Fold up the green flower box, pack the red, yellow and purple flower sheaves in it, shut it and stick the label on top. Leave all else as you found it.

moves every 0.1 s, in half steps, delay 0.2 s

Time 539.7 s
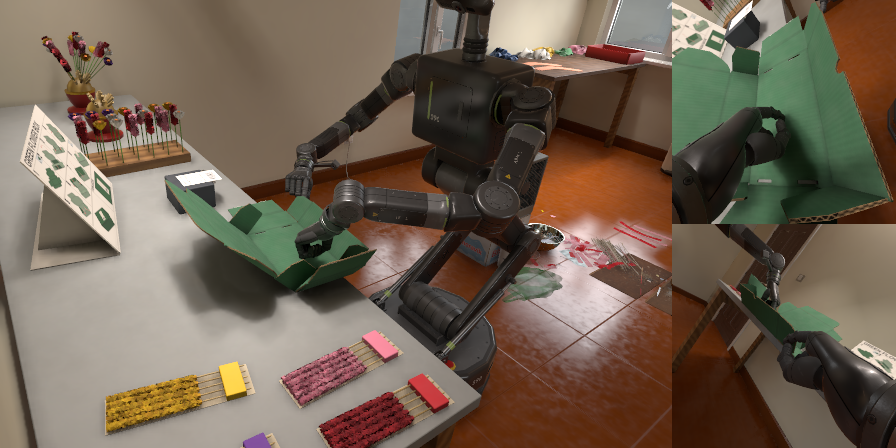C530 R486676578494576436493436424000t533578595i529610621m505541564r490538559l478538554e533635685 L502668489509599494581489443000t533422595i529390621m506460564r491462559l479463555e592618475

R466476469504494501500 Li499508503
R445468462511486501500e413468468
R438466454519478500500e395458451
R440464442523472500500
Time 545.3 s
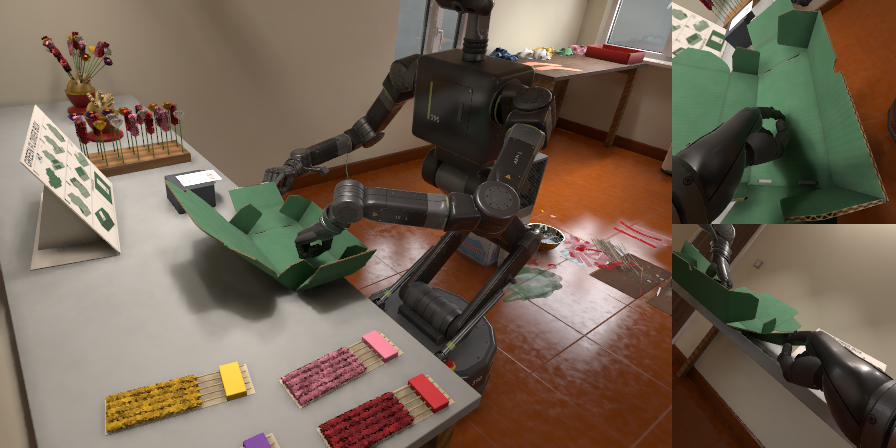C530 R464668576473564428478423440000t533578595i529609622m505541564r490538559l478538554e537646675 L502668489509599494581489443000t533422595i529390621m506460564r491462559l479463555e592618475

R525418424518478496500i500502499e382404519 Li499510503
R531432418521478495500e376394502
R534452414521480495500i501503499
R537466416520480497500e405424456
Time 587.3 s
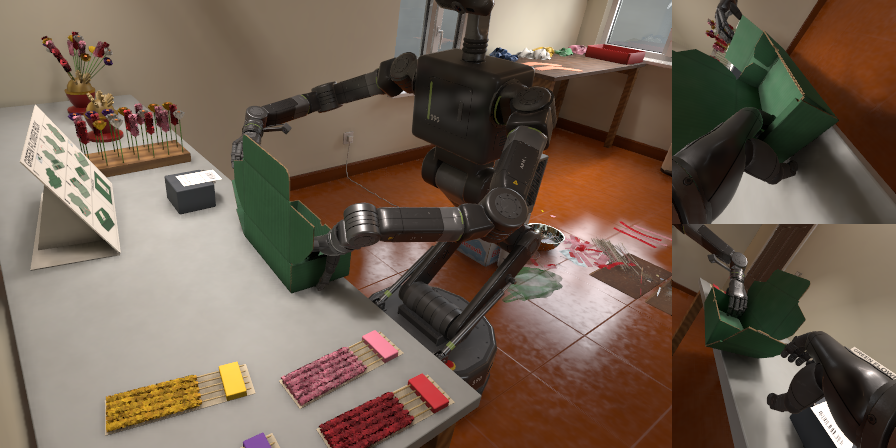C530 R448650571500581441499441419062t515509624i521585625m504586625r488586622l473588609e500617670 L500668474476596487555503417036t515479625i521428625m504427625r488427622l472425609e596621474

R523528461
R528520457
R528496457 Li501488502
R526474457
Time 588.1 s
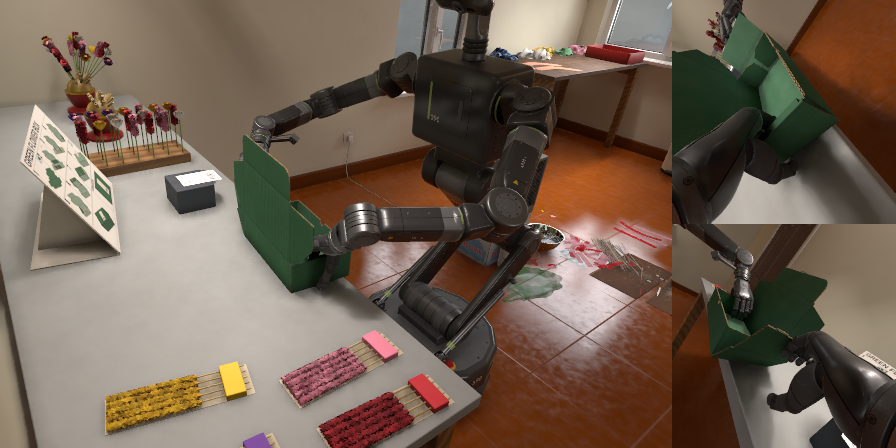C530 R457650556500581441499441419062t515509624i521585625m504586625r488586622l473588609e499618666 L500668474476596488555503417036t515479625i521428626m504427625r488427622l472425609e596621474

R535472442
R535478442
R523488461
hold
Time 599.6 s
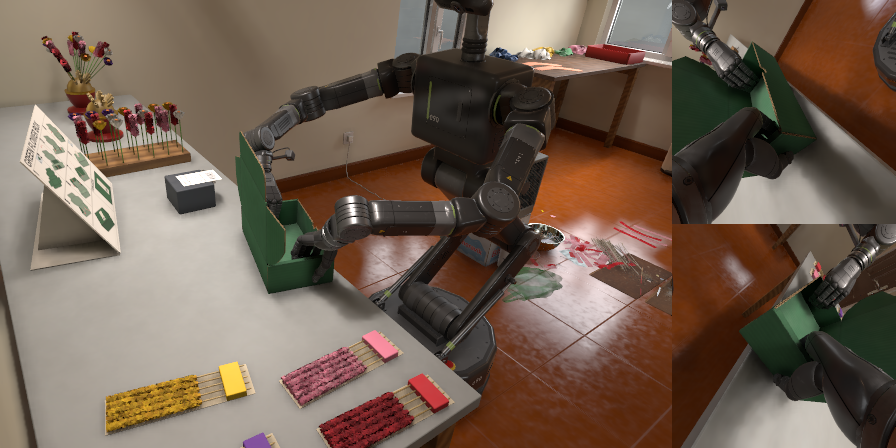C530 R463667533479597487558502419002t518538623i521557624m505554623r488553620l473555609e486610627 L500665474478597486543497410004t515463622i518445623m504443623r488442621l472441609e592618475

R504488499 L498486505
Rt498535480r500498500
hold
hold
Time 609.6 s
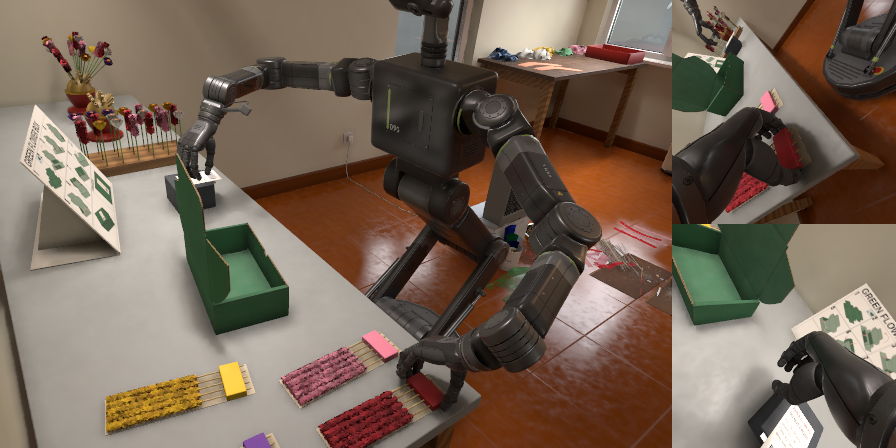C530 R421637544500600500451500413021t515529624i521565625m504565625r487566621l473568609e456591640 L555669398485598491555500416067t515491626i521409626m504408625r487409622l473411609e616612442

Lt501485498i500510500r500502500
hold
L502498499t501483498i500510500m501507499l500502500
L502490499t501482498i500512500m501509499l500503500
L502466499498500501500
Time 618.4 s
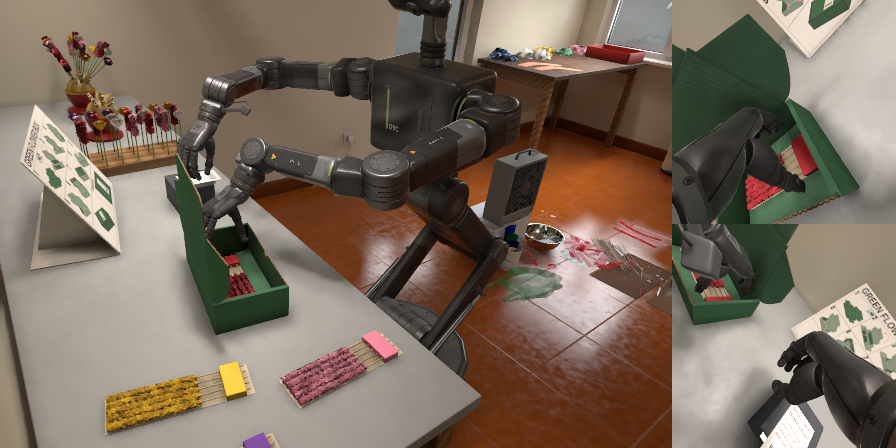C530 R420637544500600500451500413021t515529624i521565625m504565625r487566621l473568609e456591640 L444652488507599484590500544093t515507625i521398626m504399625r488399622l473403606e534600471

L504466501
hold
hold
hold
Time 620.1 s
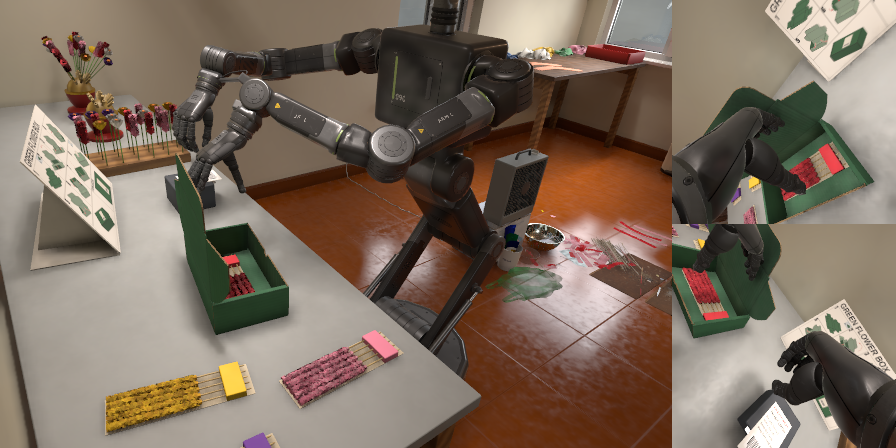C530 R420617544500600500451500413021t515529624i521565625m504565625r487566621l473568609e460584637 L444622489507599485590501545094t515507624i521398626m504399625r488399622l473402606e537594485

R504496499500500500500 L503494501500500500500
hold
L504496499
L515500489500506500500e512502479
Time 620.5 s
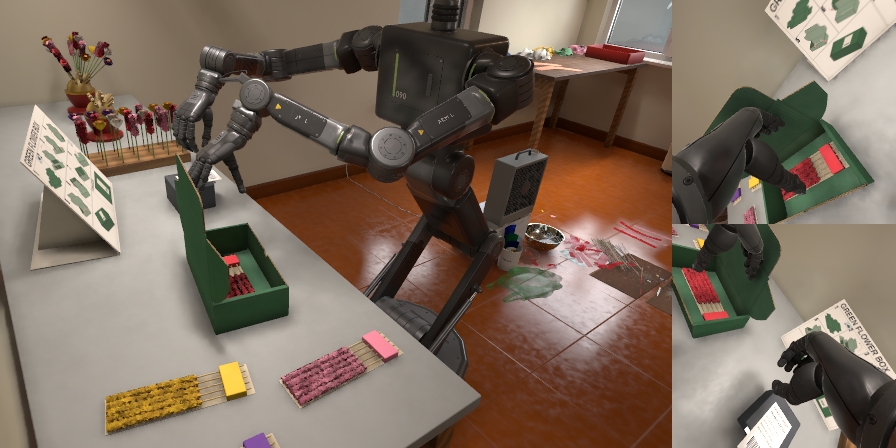C530 R420618544500600500451500413021t515529624i521565625m504565625r487566621l473568609e460584636 L444622489508599485590500545094t515507624i521398626m504399625r488399622l473402606e537594485

L530504477500516500500e529506454
L552510459500528500500e555518431
L566514446500536500500e573526422
L574516439500540500500
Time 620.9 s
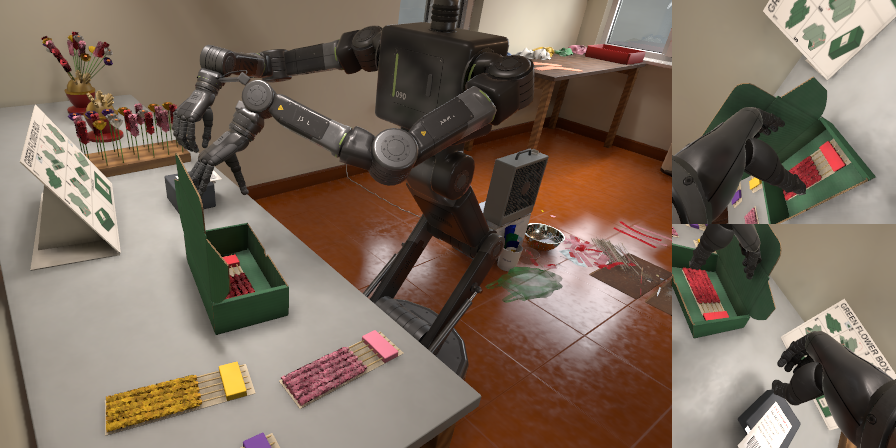C530 R420618544500600500451500413021t515529624i521565625m504565625r487566621l473568609e460584636 L447623486507598484592500538094t515507624i521398626m504399625r488399622l473402606e542596477

L576516438502540499500
L575516441502540499500e587528445
L576518438502542499500
L574516439500542500500
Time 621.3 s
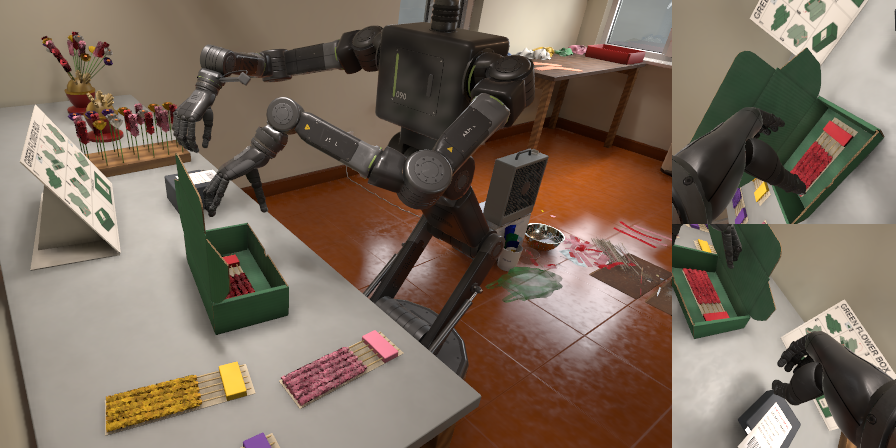C530 R421618544500600500451500413021t515529624i521565625m504565625r487566621l473568609e460584637 L461627474502598483599500513094t515507624i521398626m504399625r488399622l473402606e559602463

L576516438500542500500
L574516439500540500500
L576518438502540499500
L574516437502542499500
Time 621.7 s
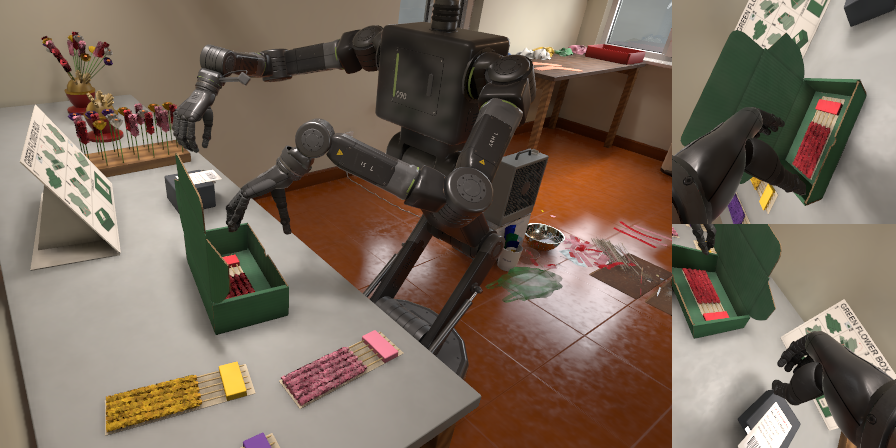C530 R420618544500600500451500413021t515529624i521565625m504565625r487566621l473568609e460584637 L475630462497598483599500484094t515507624i521398626m504399625r488399622l473402606e576603454

L576518436500542500500
L576516436500542500500
L576518438500542500500
L576518438500542500500
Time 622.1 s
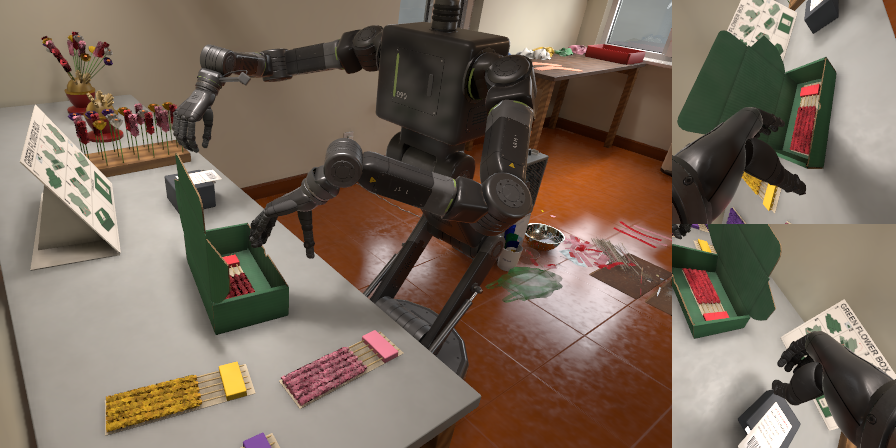C530 R420618544500600500451500413021t515529624i521565625m504565625r487566621l473568609e460584637 L489634450492598484591500458094t515507624i521398626m504399625r488399622l473402606e590602449

L574518439500540500500
L574516437499540498500
L572516439499540498500
L559514450500534500500
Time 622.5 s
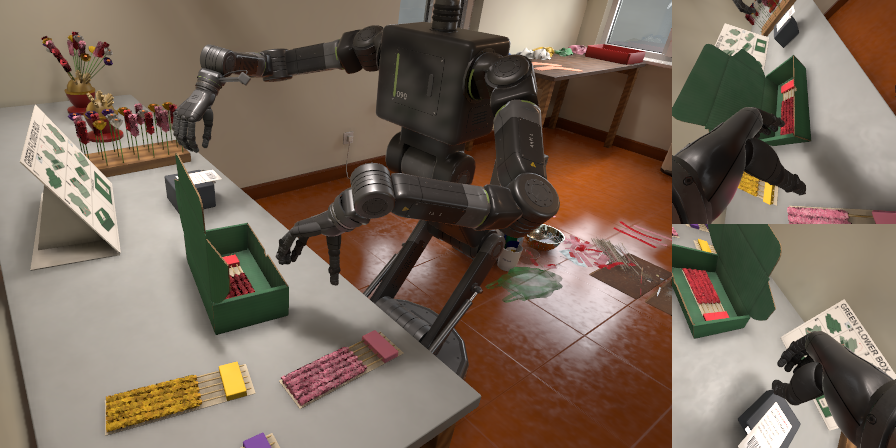C530 R421618544500600500451500413021t515529624i521565625m504565625r487566621l473568609e460584637 L503638438488598487575500434094t515507624i521398626m504399625r488399622l473402606e598600447

L547510463500526500500
L527504480500516500500
L512500492
L502498499
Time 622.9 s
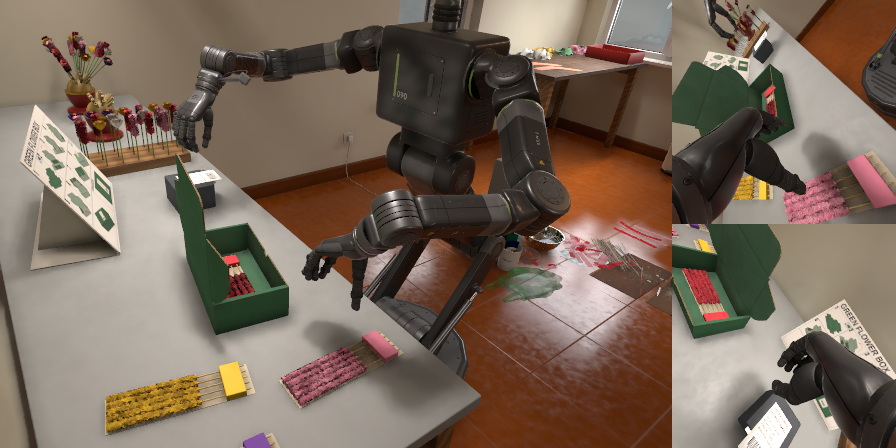C530 R421618544500600500451500413021t515529624i521565625m504565625r487566621l473568609e460584637 L514641429486598490560500420094t515507624i521398626m504399625r488399622l473402606e600598446

hold
hold
hold
hold
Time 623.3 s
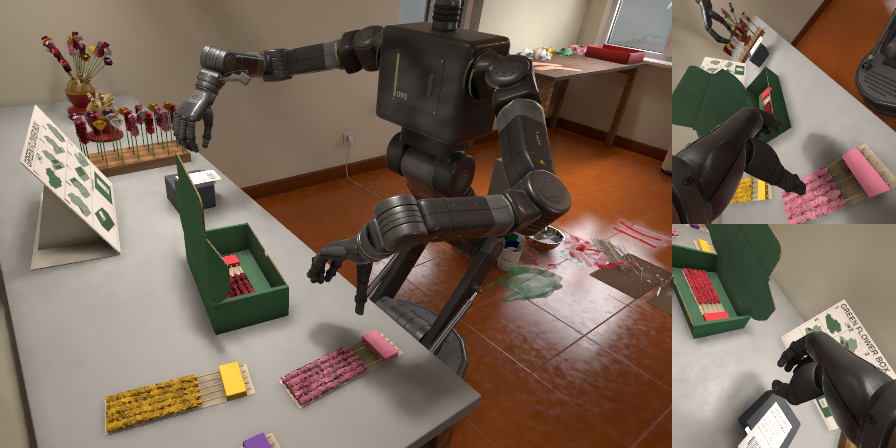C530 R421618544500600500451500413021t515529624i521565625m504565625r487566621l473568609e460584637 L514641428486598490559500419094t515507624i521398626m504399625r488399622l473402606e600598446

B505504496
B513513489
B523523480
R501498489 B533531473
B541538467
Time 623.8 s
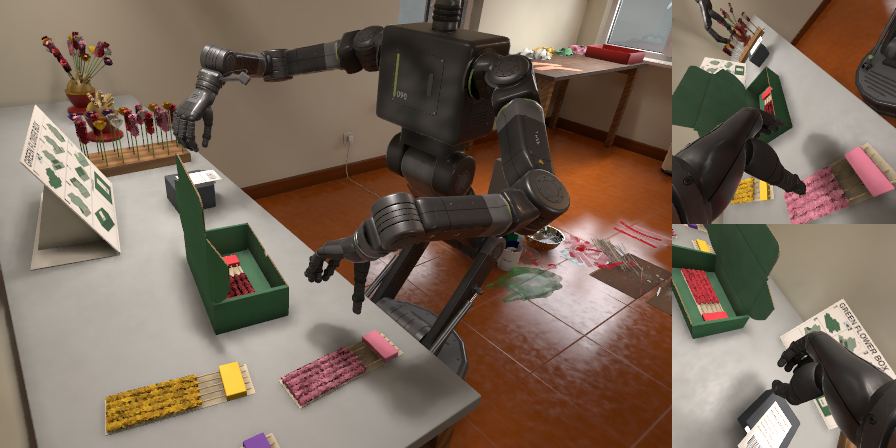C530 R420617544500600499449499414021t515529624i521565625m504565625r487566621l473568609e461584633 L511640426486598490557500418094t515507624i521398626m504399625r488399622l473402606e596598439

B546543463
B547544461
B546542462
B543539465
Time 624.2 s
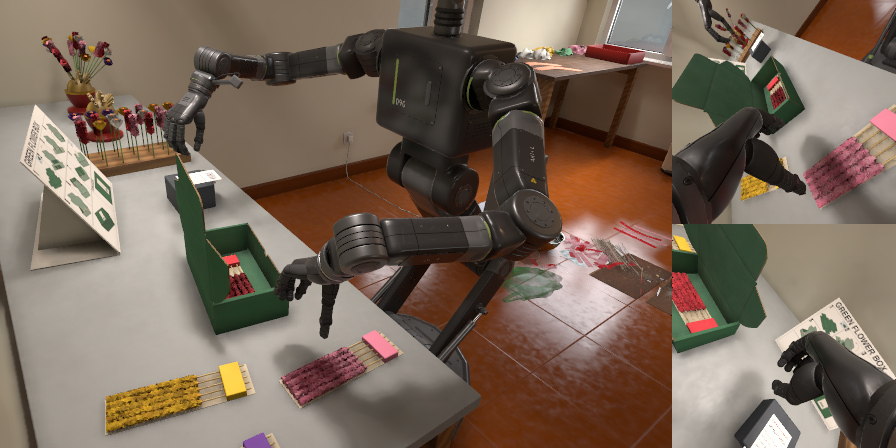C530 R415617533500600500441500419021t515529624i521565625m504565625r487566621l473568609e465584619 L495641408485598492549500413094t515507624i521398626m504399625r488399622l473402606e579598412

B538536469
B529528476
B520519483
B510509491
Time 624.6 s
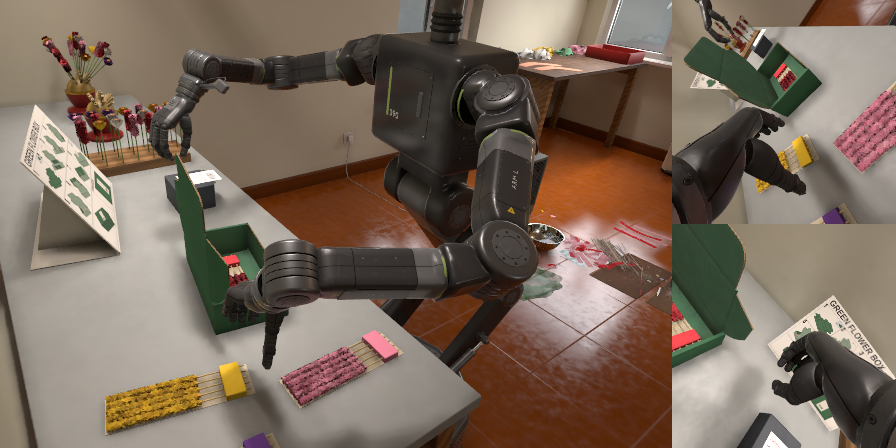C530 R409618525500600500433500425021t515529624i521565625m504565625r487566621l473568609e468584608 L476641393484599494540500408094t515507624i521398626m504399625r488399622l473402606e563598391

hold
hold
hold
hold
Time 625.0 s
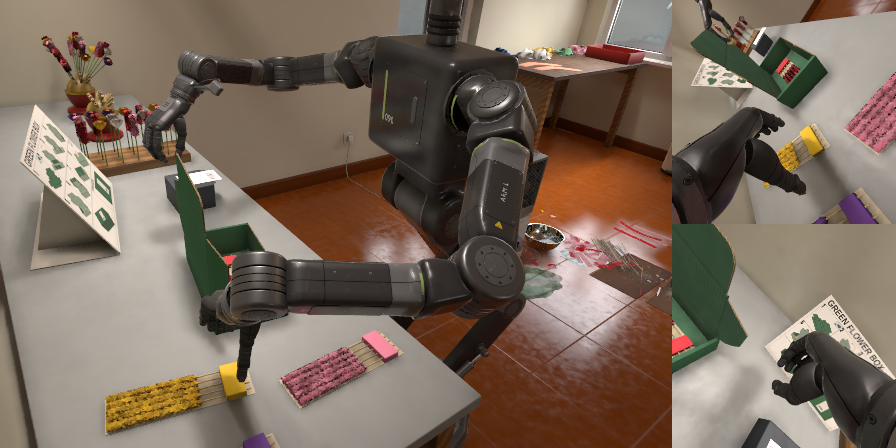C530 R408617525500600500432500427021t515529624i521565625m504565625r487566621l473568609e468584606 L472641390484598494538500407094t515507624i521398626m504399625r488399622l473402606e560598387

hold
hold
hold
hold
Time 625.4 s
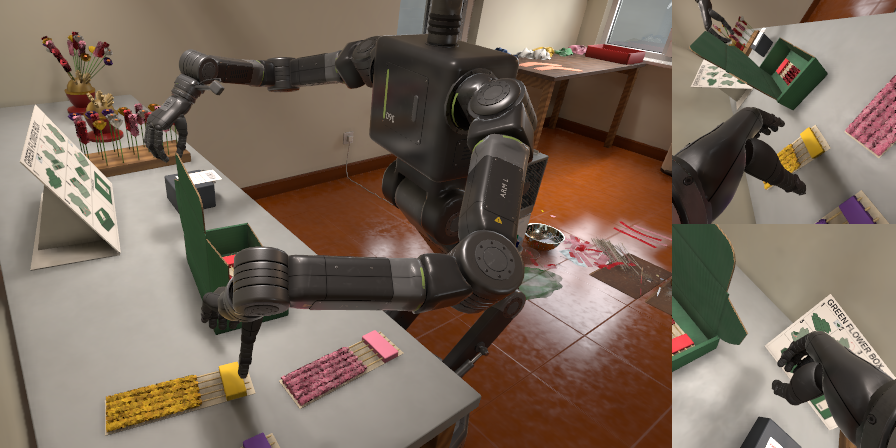C530 R408618524500600500432500427021t515529624i521565625m504565625r487566621l473568609e468584606 L472641390484599494538500408094t515507624i521398626m504399625r488399622l473402606e559598388

hold
hold
L487514530
L474532553
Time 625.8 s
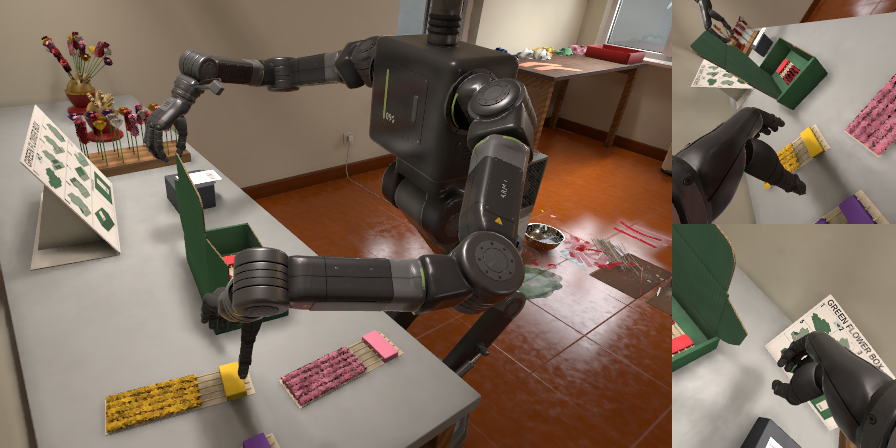C530 R408617525500600500432500427021t515529624i521565625m504565625r487566621l473568609e468584606 L472641390484598494538500408094t515507624i521398626m504399625r488399622l473402606e560598388

L476564553
L489578525
L502562506
L504524501
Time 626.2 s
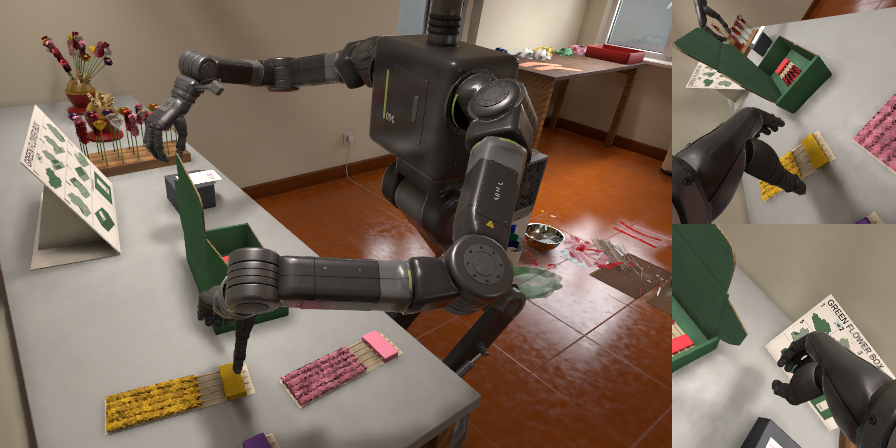C530 R408618525500600500432500427021t515529624i521565625m504565625r487566621l473568609e468584606 L468649398484599494538500408094t515507624i521398626m504399625r488398622l473402606e557603392

hold
hold
L502498499
L503514501500498500500r500501500
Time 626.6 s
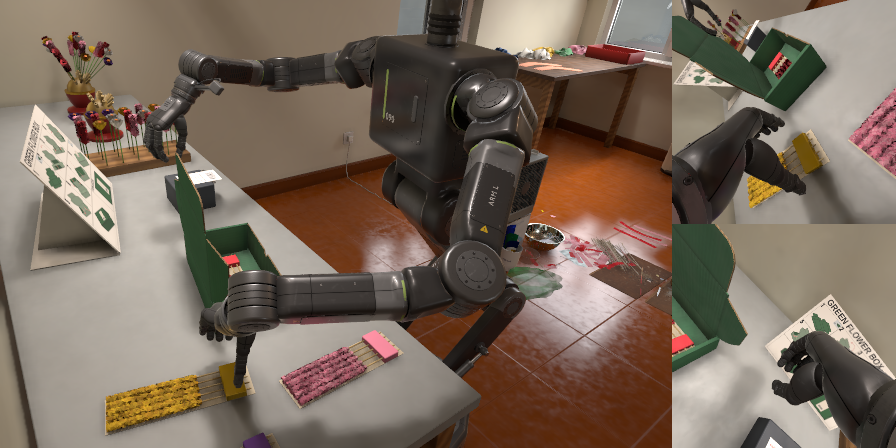C530 R408617525500600500432500427021t515529624i521565625m504565625r487566621l473568609e468584606 L468655398484598494538500408094t515507624i521398626m504399625r488398622l473402606e557605392

L508542504500496500500t500494501i500501500m500502500
L508558506t500498500i500499500r500502500l500499499
L508556504i500501500m500501500
L503542501t500495501i500503501m500502500r500504500l500501500
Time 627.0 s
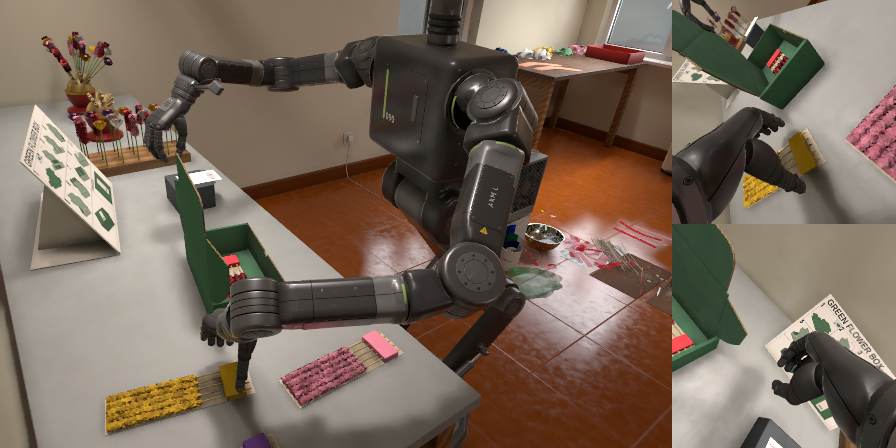C530 R408618525500600500432500427021t515529624i521565625m504565625r487566621l473568609e468584606 L469662399484599493540500408089t515504625i521399626m504400625r488400622l473402606e557607394

L502534499t500499500i500502500r500502500l499499500
L500520500t500498500i500504500m500504500r500503500
L503510501t500501499i500502499r500501500
Lt500501500i500500499m500501500
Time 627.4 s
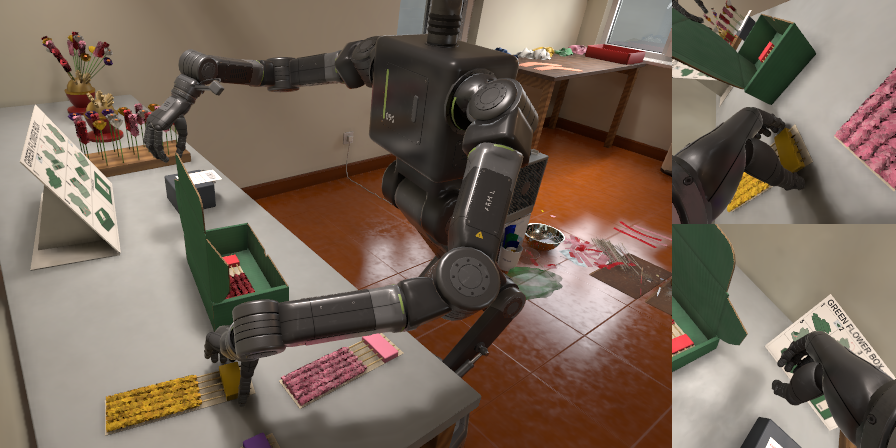C530 R408617525500600500432500427021t515529624i521565625m504565625r487566621l473568609e468584606 L469669399484599493540500408085t515502625i521402626m504402625r488403622l473405607e556610396

Lt500491501i500504501m500503500
Lt500483501i500508502m500505500r500504500l500502501
Lt501475500i500513502m500507500
Lr500505500l500503501
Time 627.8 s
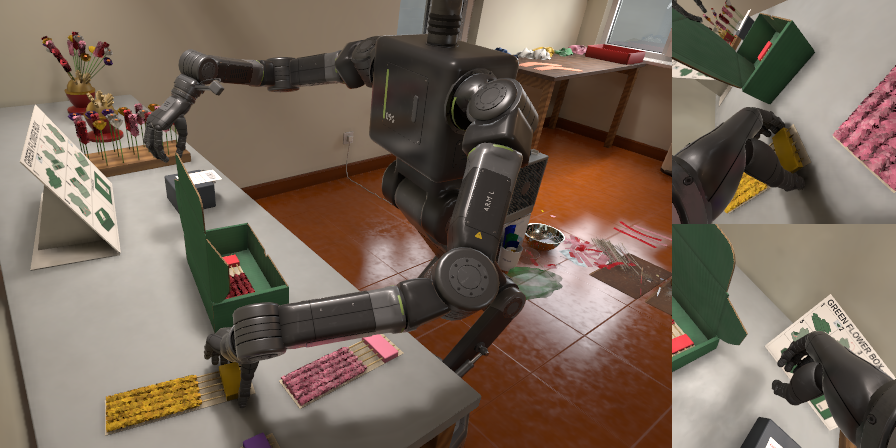C530 R408617525500600500432500427021t515529624i521565625m504565625r487566621l473568609e468584606 L469669399484598493540500408077t515497626i521404626m504406625r488404622l472404607e557610396

L502502499t501484499i500510500m500507500r500504500l500504501
Li500510500m500508499r500504500l500503501
Lt501485498i500510500l500502501
Lt501484498i500510500m500508499r500503500
Lt501483498i500511500l500502501
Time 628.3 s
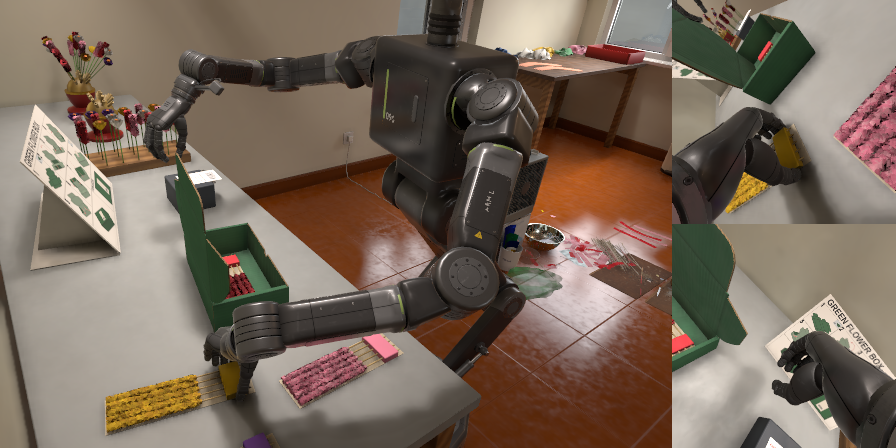C530 R408617525500600500432500427021t515529624i521565625m504565625r487566621l473568609e468584606 L469669399484598493540500408066t515490626i521409626m504409625r488409621l473409608e557610396

L504498499t500481498i500512500m500509500r500503500l500504501
L504490499
L504466499499500503500
L502430499496500508500
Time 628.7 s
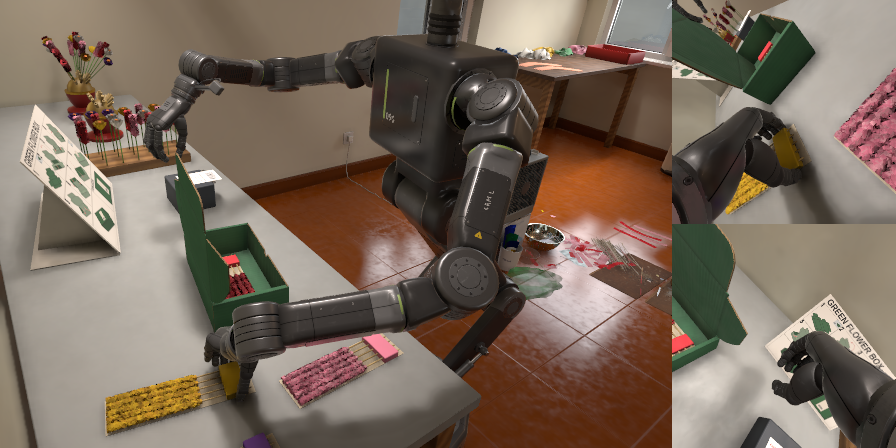C530 R408618525500600500432500427021t515529624i521565625m504565625r487566621l473568609e468584606 L469669399484599493540500408066t515490625i521410626m504410625r488410621l473412609e557610396

L503404501494500513500t500480497m500509499r500503500e532470470
L504396501494500513500e531466468
L504406501496500512500
L503426501497500510500
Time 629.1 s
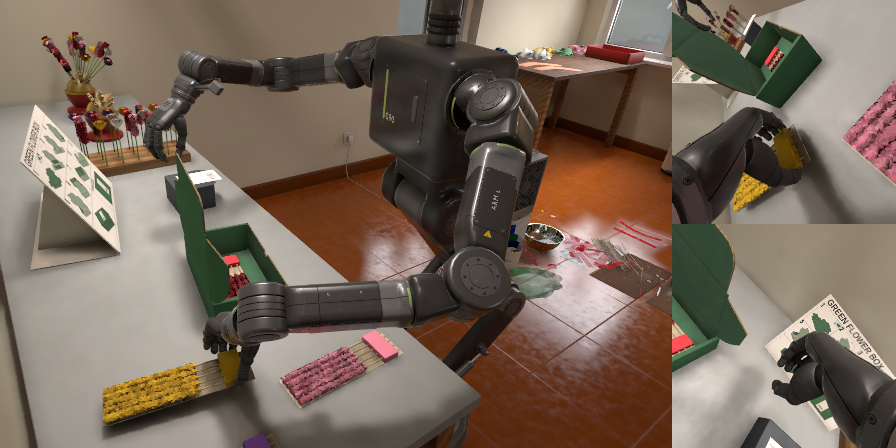C530 R408617525500600500432500427021t515529624i521565625m504565625r487566621l473568609e468584606 L469655399479597490540500408066t515490625i521410626m504410625r488412621l473413610e562605391

L503452501
L503476501499500503500
L502492499
hold
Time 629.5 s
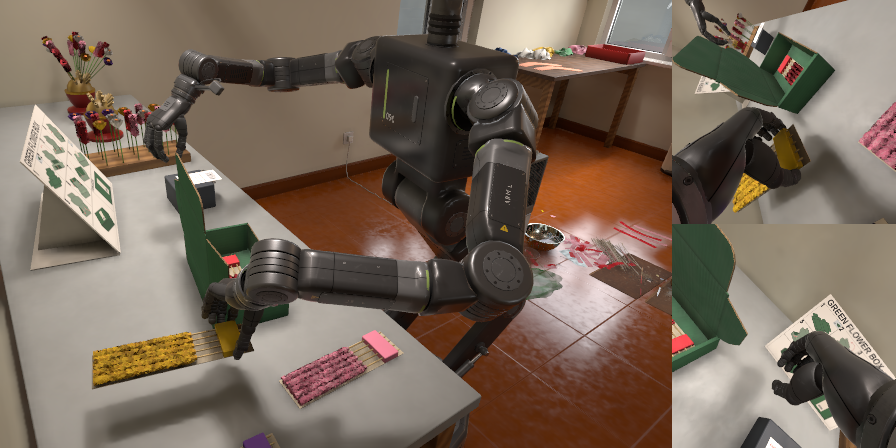C530 R408617525500600500432500427021t515529624i521565625m504565625r487566621l473568609e468584606 L469643399474596488540500408066t515491625i521410626m504410625r488412621l473413610e564602388

hold
L509498501500492500500
L518498504500484500500
L529498516500474500500
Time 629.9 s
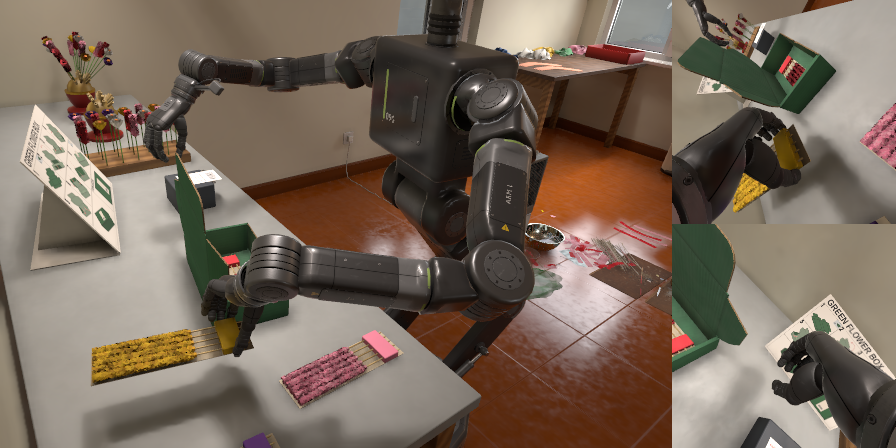C530 R408618525500600500432500427021t515529624i521565625m504565625r487566621l473568609e468584606 L469642399474596488541500409066t515491625i521410626m504410625r488412621l473413610e565602388

L533498529501466502500
L534498537501460502500
L535498541501458502500
L532498540500458500500
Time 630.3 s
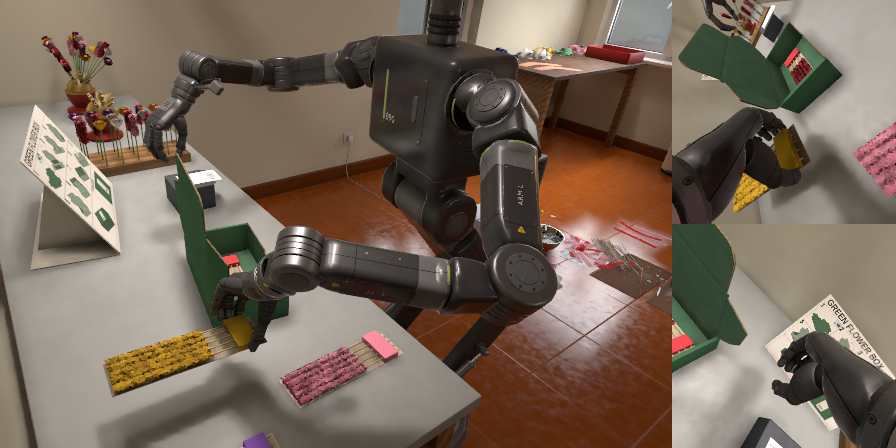C530 R408617525500600500432500427021t515529624i521565625m504565625r487566621l473568609e468584606 L475642403477596483560500420066t515491625i521410626m504410625r488412621l473413610e575602387

L532498540500458500500
L532498540500460500500
L532498540500460500500t499480498m501509499
L529498543502458499500
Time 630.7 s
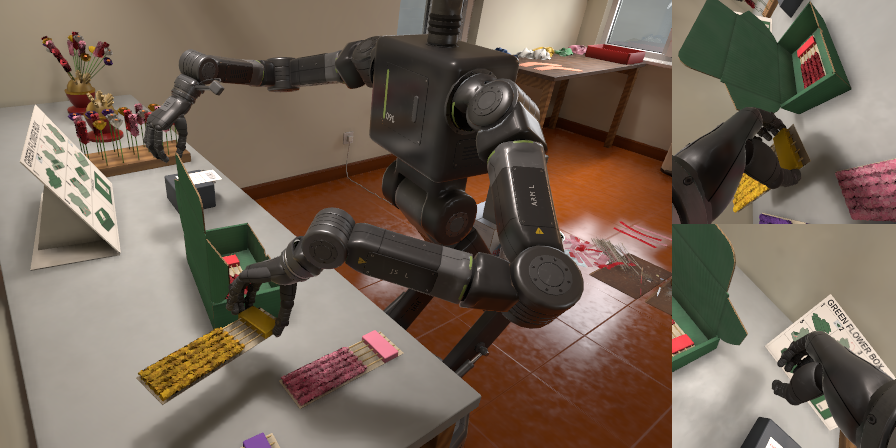C530 R408617525500600500432500427021t515529624i521565625m504565625r487566621l473568609e468584606 L482642411482596476580500439066t515491625i521410626m504410625r488412621l473413610e583603387

L524498547502458499500
L520500552500458500500
L513500557500458500500
L504500568500458500500
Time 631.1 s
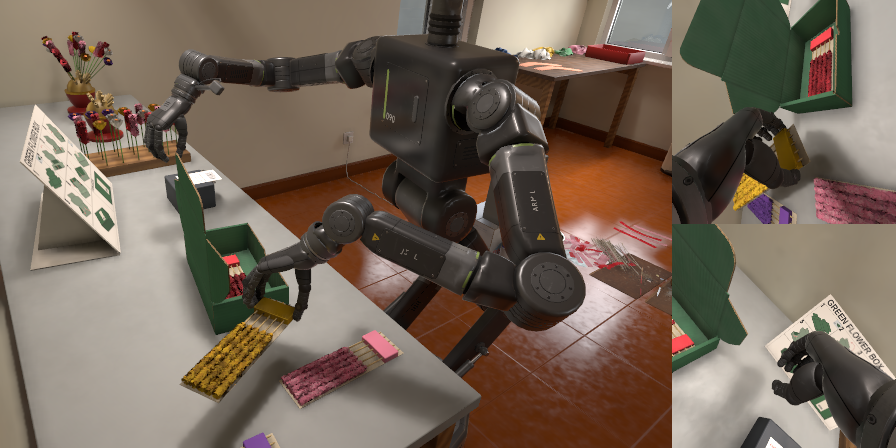C530 R408617525500600500432500427021t515529624i521565625m504565625r487566621l473568609e468584606 L487642419489596473593500464066t514491625i521410626m504410625r488412621l473413610e584609391

L490498577500458500500
L476498591499462498500
L459498598499464498500
L451496603498466501500
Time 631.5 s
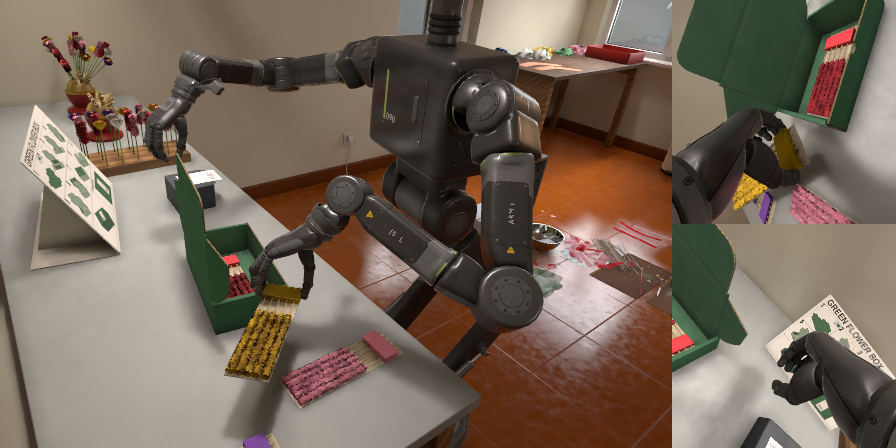C530 R408617525500600500432500427021t515529624i521565625m504565625r487566621l473568609e468584606 L486642434497596472600500491066t514491625i521410626m505410625r488412621l473413610e572622403

L447498605498468501500
L447498605498470501500
L447498605500472500500
L447498605500472500500e410498609
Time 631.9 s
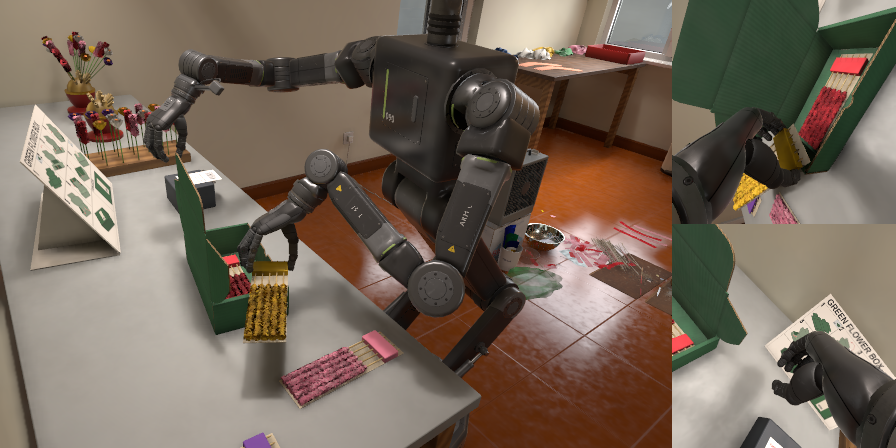C530 R408618525500600500432500427021t515529624i521565625m504565625r487566621l473568609e468584606 L476642455504596471599500514066t514491625i521410626m505410625r488412621l473413610e550630423

L447498605500470500500e413484606
L444498602500470500500t501479498m500509499e410464590
L437496595500472500500e405444575
L423496577501478502500e405428556
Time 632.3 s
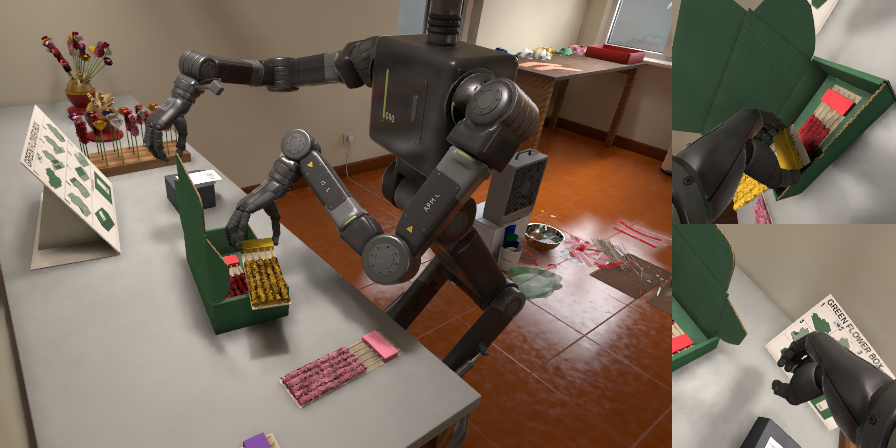C530 R408617525500600500432500427021t515529624i521565625m504565625r487566621l473568609e468584606 L465642475510596473594500534066t514491625i521410626m504410625r488412621l473413610e533627444

L412498559501484502500e412418545
L418498532e430426530
L437498513e453442516
L465498501e475468506
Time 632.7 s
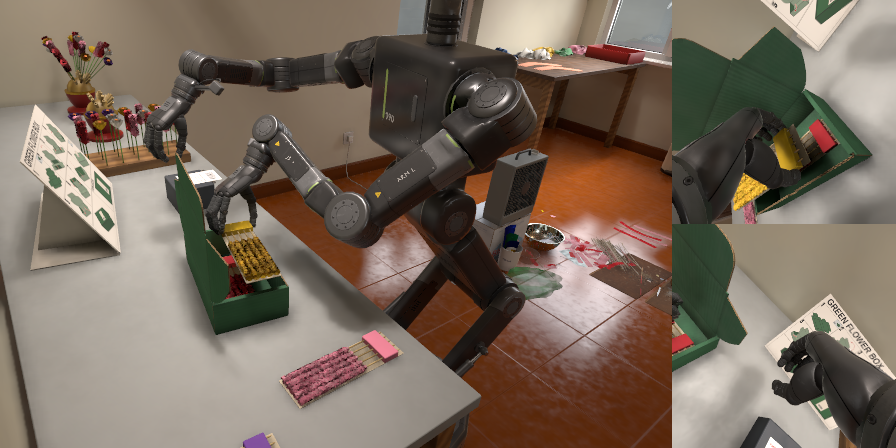C530 R408618525500600500432500427021t515529624i521565625m504565625r487566621l473568609e468584605 L450642488513595473589500545066t514491625i521410626m504410625r488412621l473413610e516613453

hold
L501498497
hold
hold
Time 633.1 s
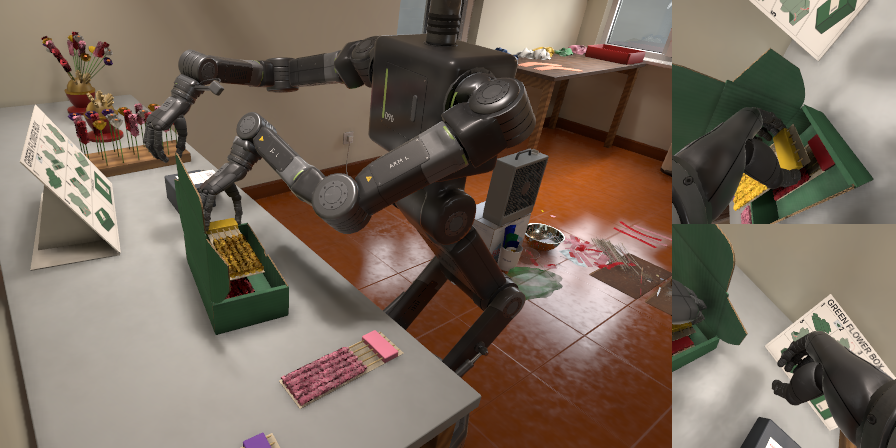C530 R408618525500600500432500427021t515529624i521565625m504565625r487566621l473568609e468584605 L445642489513596474590500544066t514491625i521410626m504410625r488412621l473413610e513609454

L500532500503500501500e500500494
L499568498505500502500e501500485
L501590496508500504500e503502478
L501584497511500507500e505502477
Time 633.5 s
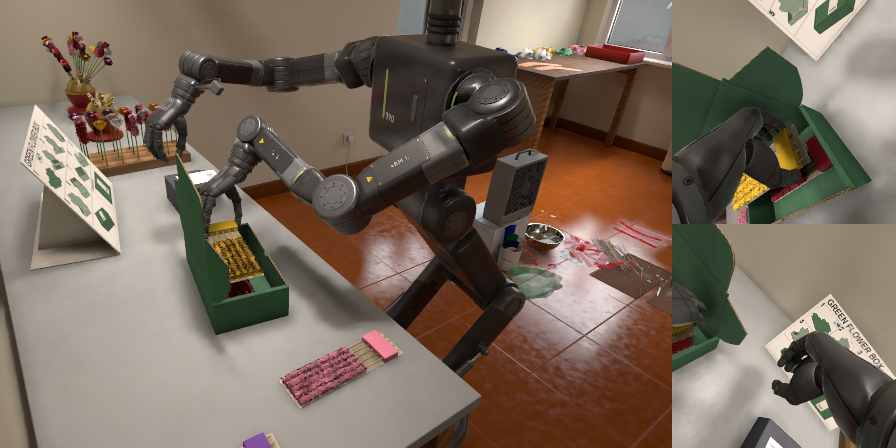C530 R408618525500600500432500427021t515529624i521565625m504565625r487566621l473568609e468584605 L444649489512596475590500544066t514491625i521410626m504410625r488412621l473413610e514609452

L503566497513500506500e507504477
L503540497513500506500e507504478
L503520497510500505500e503502484
L504512501t501484499i499509500m500507499e499496492
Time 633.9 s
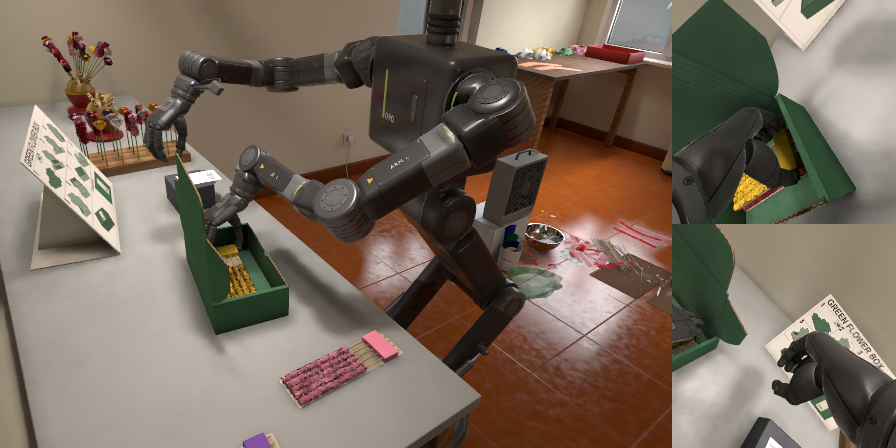C530 R408618525500600500432500427021t515529624i521565625m504565625r487566621l473568609e468584605 L444662488509598482590500544066t514491625i521410626m504410625r488412621l473413610e515609447

L502506499t500495500i500503500m500502500r500501500
L502502499t500501500i500499500m500499500r500499500
Lt500501500i500498500m500498500l500498500
Lt500501500i500498500m500498500r500497500l500499500
